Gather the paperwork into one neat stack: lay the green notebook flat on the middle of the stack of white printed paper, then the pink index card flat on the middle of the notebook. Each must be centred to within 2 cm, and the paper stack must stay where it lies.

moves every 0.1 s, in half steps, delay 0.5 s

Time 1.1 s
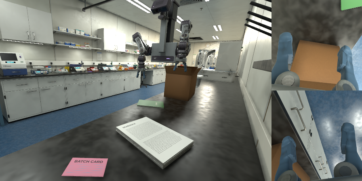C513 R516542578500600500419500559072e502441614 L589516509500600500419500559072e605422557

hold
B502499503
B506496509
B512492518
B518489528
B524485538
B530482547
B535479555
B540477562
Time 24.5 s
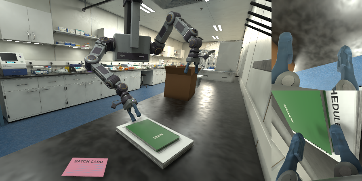C513 R506571409548567443456574550040e432506464 L595516469500600500404500471072e567423511

R473442527514500512500
R484468516
hold
hold
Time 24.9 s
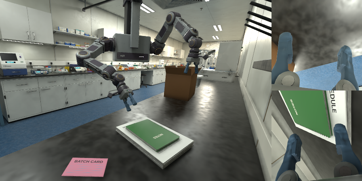C513 R499558416547570445454572553056e420500464 L595516469500600500404500471072e567423511

hold
hold
hold
R502500502
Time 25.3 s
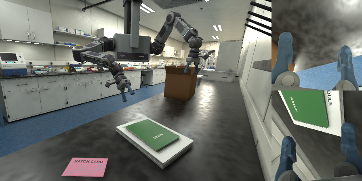C513 R495549421542576450450565557072e415492462 L595516469500600500404500471072e567423511

hold
hold
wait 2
B503500500
B514498501
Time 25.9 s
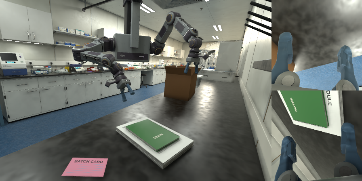C513 R495549421542576451450565558072e415492462 L595516469500600500404500471072e567423511

R500500498 B529494503
Re500508504 B543491505
B553489506
B559488506
B560488506
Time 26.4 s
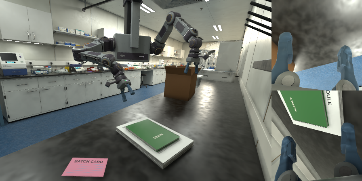C513 R495549421542576451450565558072e415492462 L595516469500600500404500471072e567423511

B557489505
B549490505
B538492504
B523495502
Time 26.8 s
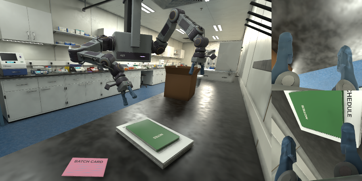C513 R499549402543576451449565557072e418493445 L598516451500600500405500470072e569422496

hold
hold
hold
hold
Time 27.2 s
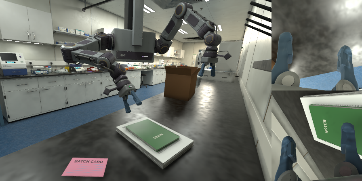C513 R503549379543576452448565556072e422493420 L602516430500600500405500468072e572422473

hold
hold
R490498486500502500464
R479494467
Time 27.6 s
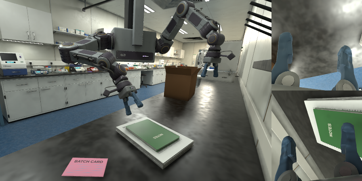C513 R504549376543576452448565556072e423493414 L602516427500600500405500468072e573422468

R462490441500504500500
R448486421498506498500
R439484404498508498500
R433484396498510498500
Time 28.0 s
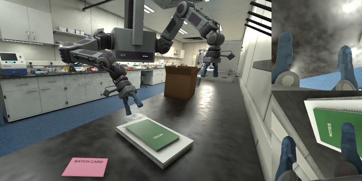C513 R504549376543576452448565556072e423493414 L602516427500600500405500468072e573422468

R431482394498510498500
R431482394498508498500e504488494
R433482396498508498500e514490490
R435484402498508500500
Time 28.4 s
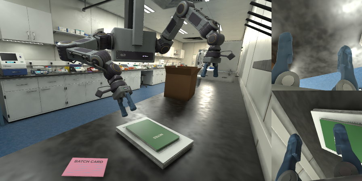C513 R497547365543576451450565557046e421491414 L602516426500600500405500468072e573422468

R448486421498508500500
R462490441
R479494467
hold
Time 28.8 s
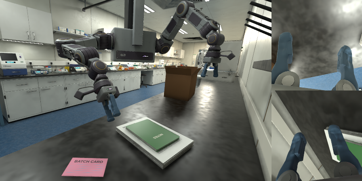C513 R485544347541575448454566559036e420488414 L602516426500600500405500468072e573422468

hold
hold
hold
hold
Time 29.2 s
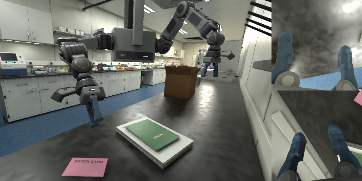C513 R477542334539575446456567560036e424486411 L602516426500600500405500468072e573422468

hold
R498502500
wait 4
R500506500e498510502 L500508500e500508500
R500520500e498522502 L500520500e500520500
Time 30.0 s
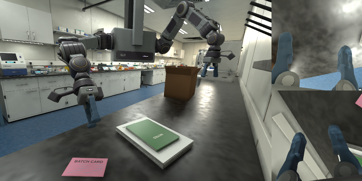C513 R476542333539575446456567560036e424485411 L602516426500600500405500468072e573422468

R500538500e498540500 L500538500e500536500
R500552500e500550500 L500552500e500550498
R500564500e502558500 L500564500e502558496
R500564500e502558500 L500564500e502558496
R500560500e500556500 L500558500e502556498
R500556500e498556500 L500556500e500554500
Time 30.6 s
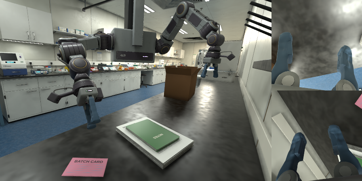C513 R476543333539574446456567560036e424487411 L602517426500600500405500468072e573424468

R500552500e498554500 L500554500e500554500
R500552500e498554500 L500554500e500554500
R500552500e498554500 L500552500e500552500
R500552500e500554500 L500552500e500552500
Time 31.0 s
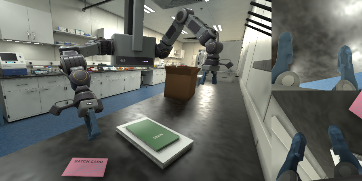C513 R476554333539575446456567560036e425496411 L602528426500600500405500468072e573433467

R500552500e500552500 L500552500e500550500
R500548500e498548500 L500548500e500548502
R500538500e496544500 L500536500e496544506
L500520500e496528506
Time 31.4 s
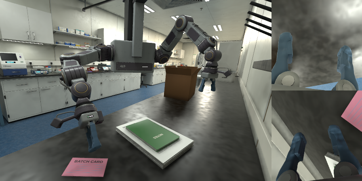C513 R476563333539575446456567560036e425506411 L602537426500600500405500468072e573443467

L500508500
L500502500
hold
hold
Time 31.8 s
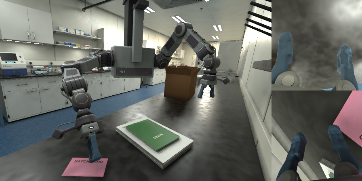C513 R476572333539575446456567560036e425515411 L602546426500600500405500468072e573452467

hold
R498514500
R498528500
R496536500500502498500
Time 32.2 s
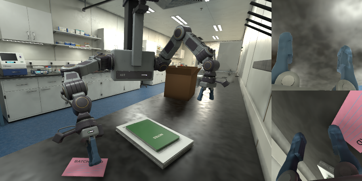C513 R476574333539574446456567560036e424518411 L602549426500600500405500468072e572455468

R496534500
R498528500
R500522502
hold
